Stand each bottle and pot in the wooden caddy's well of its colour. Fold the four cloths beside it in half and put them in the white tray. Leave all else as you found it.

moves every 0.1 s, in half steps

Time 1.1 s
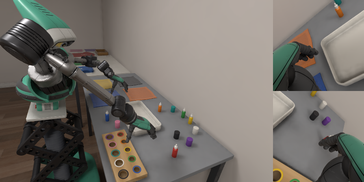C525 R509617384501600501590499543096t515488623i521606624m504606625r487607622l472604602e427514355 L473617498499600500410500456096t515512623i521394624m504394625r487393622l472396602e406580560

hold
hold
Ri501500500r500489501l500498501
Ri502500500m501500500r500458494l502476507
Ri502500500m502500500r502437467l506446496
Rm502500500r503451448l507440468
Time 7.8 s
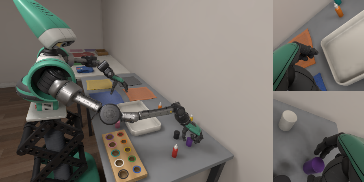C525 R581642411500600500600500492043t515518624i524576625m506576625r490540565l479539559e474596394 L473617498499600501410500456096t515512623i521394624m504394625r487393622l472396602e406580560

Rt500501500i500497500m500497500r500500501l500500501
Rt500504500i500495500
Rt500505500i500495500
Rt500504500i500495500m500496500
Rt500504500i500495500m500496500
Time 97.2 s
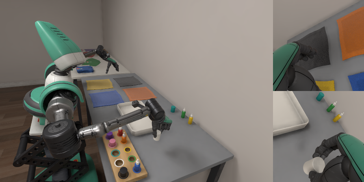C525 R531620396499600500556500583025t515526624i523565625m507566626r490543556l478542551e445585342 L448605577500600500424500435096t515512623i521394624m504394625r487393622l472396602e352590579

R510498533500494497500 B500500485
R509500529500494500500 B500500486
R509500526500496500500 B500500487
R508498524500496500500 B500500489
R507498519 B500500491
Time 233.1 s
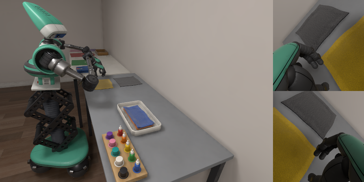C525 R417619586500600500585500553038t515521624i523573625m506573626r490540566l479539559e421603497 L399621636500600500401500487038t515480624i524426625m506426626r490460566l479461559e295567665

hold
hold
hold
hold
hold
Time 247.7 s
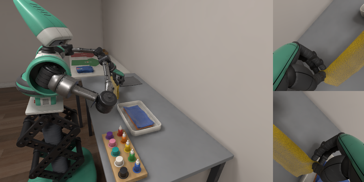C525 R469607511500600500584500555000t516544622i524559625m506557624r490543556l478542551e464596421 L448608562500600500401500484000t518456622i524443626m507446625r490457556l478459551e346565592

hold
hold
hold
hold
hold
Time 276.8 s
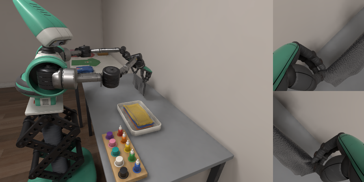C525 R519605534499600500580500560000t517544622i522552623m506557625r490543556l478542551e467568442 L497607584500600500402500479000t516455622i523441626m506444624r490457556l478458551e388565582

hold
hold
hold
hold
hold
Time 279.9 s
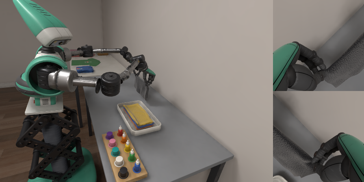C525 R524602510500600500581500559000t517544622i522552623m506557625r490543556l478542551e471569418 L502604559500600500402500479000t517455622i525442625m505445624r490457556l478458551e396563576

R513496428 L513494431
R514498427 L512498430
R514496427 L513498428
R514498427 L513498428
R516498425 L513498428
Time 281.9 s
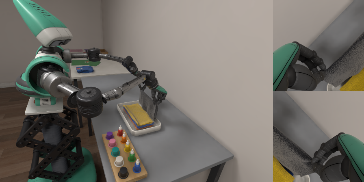C525 R535609453501600500581499559000t517544622i522552623m506557625r490543556l478542551e457572377 L512611502501600500402501480000t517455622i525442626m505445624r490457556l478458551e418563547

R478520488501500499500 L477520493501500496500
R475520489503500497500 L475520491501500496500
R474520487501500496500 L474520493
R475520489501500496500 L474522493503500497500
R475520489501500496500 L473522492501500496500
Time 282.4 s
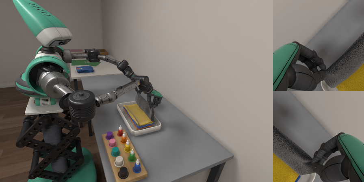C525 R529614450504600502581496559000t517544622i522552623m506557625r490543556l478542551e452572370 L507616499504600502402505479000t517455622i525441626m505445624r490457556l478458551e416566551

R474522487501500496500 L473522492501500496500
R474522487501500496500 L473522492503500497500
R475522489503500497500 L473522492503500497500
R475522489504502496500 L474522493503500497500
R475522489503502494500 L474522493501500496500e495502509
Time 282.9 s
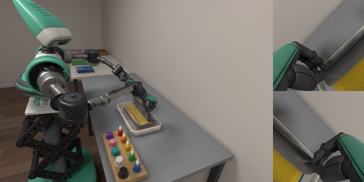C525 R522620447508600504581491558000t517544622i522552623m506557625r490543556l478542551e446571364 L500622496508600503403509480000t517455622i525441626m505445624r490457556l478458551e415568554

R477520487501500496500 L475522491501500496500
R478520488 L477520493503500497500
R480522490501500499500 L477524493501500499500
R480520490501500496500 L478522494501500499500
R480520490501500496500 L478522494501500499500
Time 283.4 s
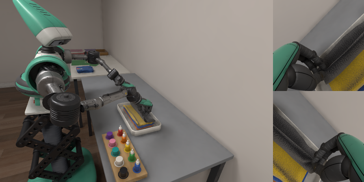C525 R517625444512599505580488559000t517545622i522552623m506557625r490543556l478542551e441569360 L495627494512599505403512480000t517455622i525441626m505445624r490457556l478458551e414570555

R480520490 L478520494503500497500
R480520490501500499500 L477520493
R480520490501500496500 L478522494501500499500
R480522490 L478522494501500499500
R480520490501502499500 L478520494503500497500
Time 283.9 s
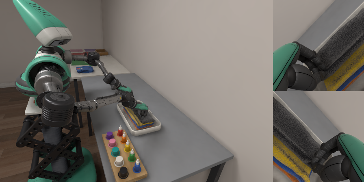C525 R511631441514599506580485559000t517545622i522552623m506557625r490543556l478542551e437567357 L490633491514599506403515480000t517455622i525441626m505445624r490457556l478458551e413573555

R481518491501502499500 L478520494
R484516491500500497500 L483516495500500497500
R488512495 L487512499e499500501
R493508496501500499500 L492508500
hold
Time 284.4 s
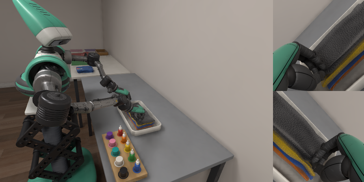C525 R508634440516598507579483558000t516545622i522552623m506557625r490543556l478542551e434566355 L486636490516598506404517480000t517455622i525441626m505445624r490457556l478458551e413575555

hold
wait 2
Rt501515493i499495498m499490495r500500501l500500501 Lt501485492i497512495m501507496r500500501l500501501
Rt500500499i500504500m500499498r500499504l501498503 Lt499500499i498503498m501498499r500501503l501501504
Rt499486502i501513502m500508500r500498508l501498507 Lt498514502i499494500m501490501r500501506l500501505
Rt499482502i501514502m501509500r500499505l501498507 Lt497518503i499493500m500488502r500502506l501501505
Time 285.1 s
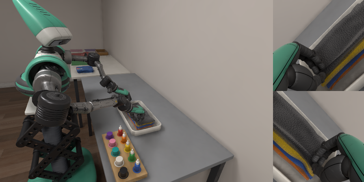C525 R508635439516598507580483558008t516538623i523560624m506561624r490541562l479540556e434566355 L486636490516598507403517480009t516462623i524438625m506439624r490458560l478459555e413575555

Rt499483503i501513502m500509501 Lt497518502i499492500m500490502l500501503
Rt499492501i501505500m500504500r500500502l500500502 Lt499508501i500496500m500496501r500500502
Rt500498500i500501500m500501500l500500501 Lt500502500i500499500r500500502l500500502
Rm500499500r500500502
Rr500500502 Lr500500502
Lr500500502
Rr500499501 Ll501501501
Lr500501501
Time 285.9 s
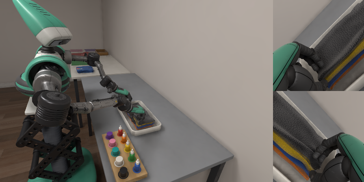C525 R508635440516598507580483558025t515527624i524567625m506567625r490540566l479539560e434566355 L486636490516598507403517480026t515474624i524433625m506433626r490460566l479461560e413575555

hold
R500496500 L499496501
R500492500 L500490500
R500484500499500501500 L500480500
R501476501 L500470500500500503500
R501472501499500501500 L501464501
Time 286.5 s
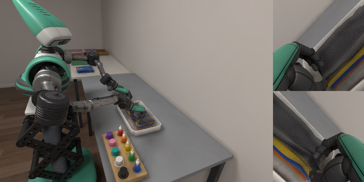C525 R508631440515599506580484558025t515527624i524567625m506567625r490540566l479539560e434566355 L486632490515599507403516480026t515474624i524433625m506433626r490460566l479461560e413573556

R500470500 L501462501500500503500
R500470500500500503500 L496460504499500501500
R501468501 L492460509499500504500t500501500i500499500m500499500
R497466503499500501500 L483460519t500502500i500498500m500498500e487474526
R492464503497500503500t500498500i500502500m500502500 L472460534t500501500i500499500m500499500e478472537
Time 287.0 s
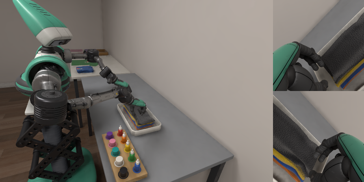C525 R508623440514599506580486558026t515527624i524567625m506567625r490540566l479539560e433564355 L483621493513599506403514480028t515475624i524432625m506431626r490460566l479461560e411568559

R486460504t500497500i500503500m500504500 L460458545500498500500t500505500i500496500m500496500e467476549
R479456505t500498500i500502500m500502500 L452456551t500501500i500499500m500499500e459478555
R473456506500498500500t500495500i500505500m500505500 L449460554t500506500i500494500m500495500e455480554
R469452507t500498500i500502500m500502500 L449458557501498501500t501500500i500499500m500500499e449478554
R466450508t500493500i500506500m500506500 L449458557t500505500i500495500m500494499e446480548
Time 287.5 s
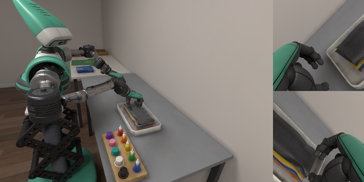C525 R501611441513599505580486559036t515522624i524572625m506572625r490540566l479539560e429562353 L470610506513599506403514478036t515479624i524427625m506428625r490460566l479461560e400562572

R464452508501498501500t500498500i500501500m500501500 L448458555t500501500i499500500m500499500e440482549
R465450506t500494500i500506500m500506500 L448458555500498500500t500506500i500495500m500494500e436484548
R466452508499498501500t500499500i500501500m500501500 L448460555t500501500i500499500m500499500e433482542
R469454507499498501500t500494500i500506500m500506500e491504495 L453462552t500506500i500494500m500494500
R472460507t500499500i500501500m500501500e493504496 L460466545500498503500t500501500i500499500m500499500
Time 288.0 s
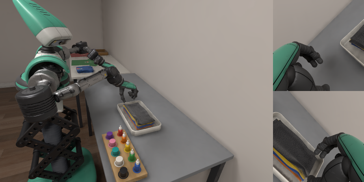C525 R492598443513599506579486560048t515515624i524579625m506579625r490540566l479539560e425559351 L457599520514599506404515477048t515484624i523422625m506421625r490460566l479461560e382558584

R478470504500498500500t500494500i500506500m500506500e493498499 L469476534t500506500i500494500m500495500
R487480502t500494500i500505500m500505500 L480482522t500506500i500494500m500495500
R494492500m500505500 L491492510i500495500
Ri500502500 L497496503
hold
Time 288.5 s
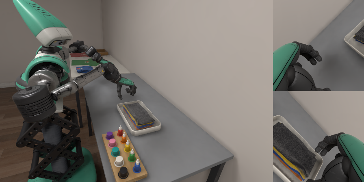C525 R489595443513599506578486561060t515509624i524584625m506584625r490540566l479539560e424559351 L453596524512599506404514477060t514491624i523416625m506416625r490460566l479461560e375557587

hold
hold
hold
hold
hold
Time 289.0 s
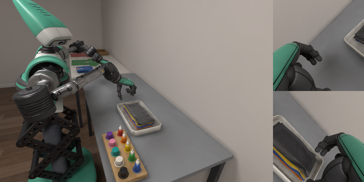C525 R489595443513599506578486561060t515509624i524584625m506584625r490540566l479539560e424559351 L453596524512599506404513477060t514491624i523416625m506416625r490460566l479461560e375557587

done
